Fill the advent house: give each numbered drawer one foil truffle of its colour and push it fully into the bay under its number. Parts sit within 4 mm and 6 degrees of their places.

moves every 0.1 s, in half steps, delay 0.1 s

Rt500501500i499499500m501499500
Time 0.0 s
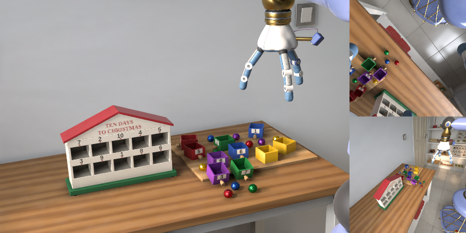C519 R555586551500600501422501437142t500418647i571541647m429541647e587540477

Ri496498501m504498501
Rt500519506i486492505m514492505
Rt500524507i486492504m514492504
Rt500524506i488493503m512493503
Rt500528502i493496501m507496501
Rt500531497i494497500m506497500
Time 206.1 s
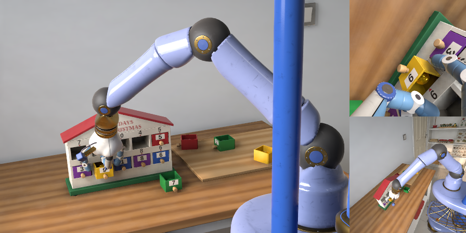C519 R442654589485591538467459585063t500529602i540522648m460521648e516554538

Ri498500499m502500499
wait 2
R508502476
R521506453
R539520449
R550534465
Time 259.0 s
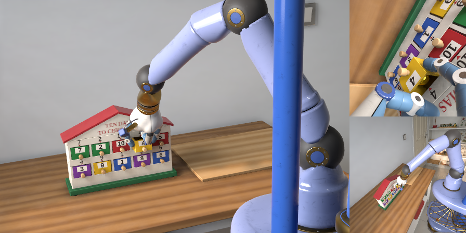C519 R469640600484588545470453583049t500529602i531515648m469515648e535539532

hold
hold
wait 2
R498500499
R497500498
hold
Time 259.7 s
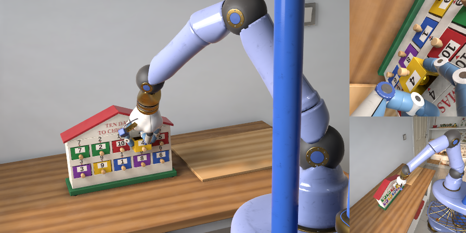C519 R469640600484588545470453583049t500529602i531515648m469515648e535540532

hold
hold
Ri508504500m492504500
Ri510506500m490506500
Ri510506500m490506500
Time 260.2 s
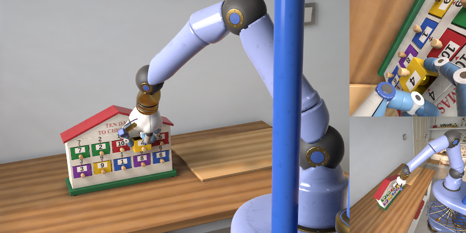C519 R469640600484588545470453583053t500529602i533516648m466517649e535540532

Ri505504499m494504499
Ri500502499m500502499
Ri497501499m503500499
Rm503500499
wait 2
R511500476
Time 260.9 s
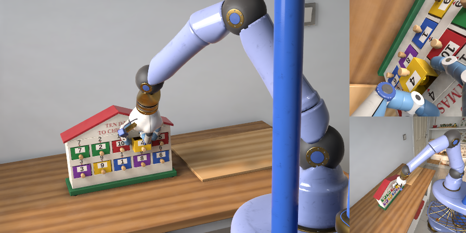C519 R469640600484588545470453583061t500529602i538522647m462521647e535540532

R521506453
R539518452
R553530467
R552524492
R543512510
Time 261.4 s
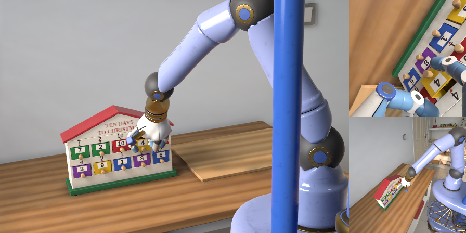C519 R476643592484588545470452582061t500529602i538522647m462521647e539537527

R520504520
R503500522
R492500527
R488500531
R489498527
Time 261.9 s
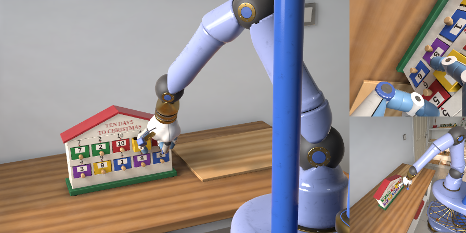C519 R481645596484588545470453583061t500529602i538522647m462521647e540537529

R494498518
R498498509
hold
hold
R500500500
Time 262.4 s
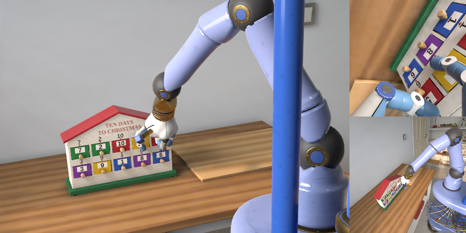C519 R480645600484588545470453583061t500529602i537522647m462521647e538538532

R501500498
R507494485
R512488464497500500500
R523476437494500498500
R531466418491500495500
R534458410486500495500
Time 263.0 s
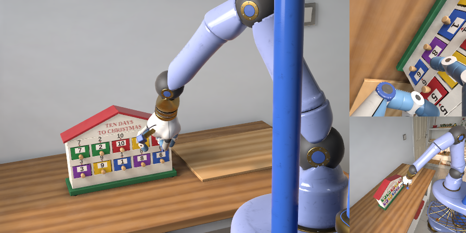C519 R482642593484589543470454584061t500529602i537522647m462521647e544535528

R533456414482500494500
R525464431485500493500
R518476453489502494500
R508488476492502497500
hold
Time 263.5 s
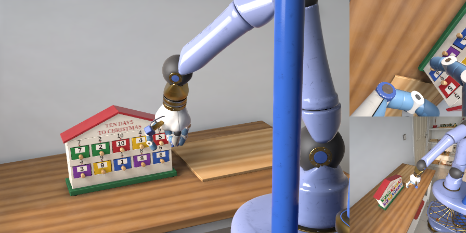C519 R489633573488593533468465588060t500529602i537522647m463521647e560530523

hold
hold
R500500500t500473532i489494500m511494500
Rt500442543i494497500m506497500
Rt500439535i501501500m499501500
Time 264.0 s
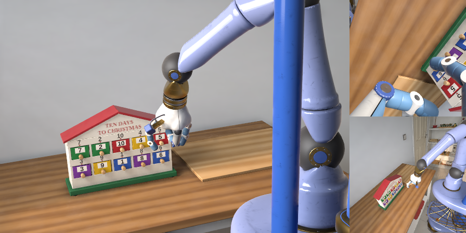C519 R490632572489594532468466589054t500524611i535521647m464520647e560530523

Rt500455515i510506500m490506500
Rt500473504i514508499m486508499
Rt500476501i516509499m484509499
Rt500476500i516509500m484509500
Rt500481499i516509500m484509500
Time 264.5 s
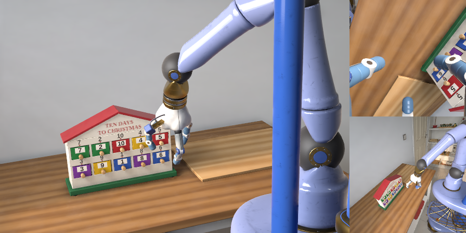C519 R490632572489594532468466589084t500452647i545526647m455526647e560530523

Rt500480500i514508500m484509500
Rt500480500i512507500m486508500
Rt500487500i512507499m492505500
Rm494504500
Rt500499500i504502500
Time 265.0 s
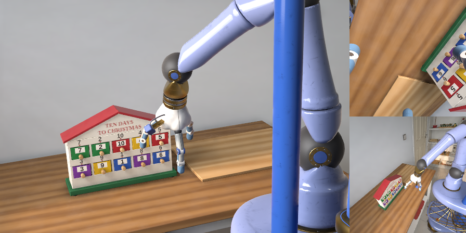C519 R490632572489594532468466589142t500419647i567539647m432539647e560530523

hold
hold
hold
hold
hold
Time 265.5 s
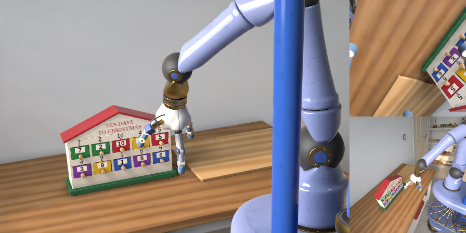C519 R490632572489594532468466589142t500418647i571541647m429541647e560530523

hold
hold
hold
hold
hold
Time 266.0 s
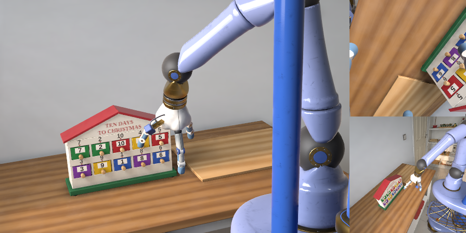C519 R490632572489594532468466589142t500418647i571541647m429541647e560530523

done
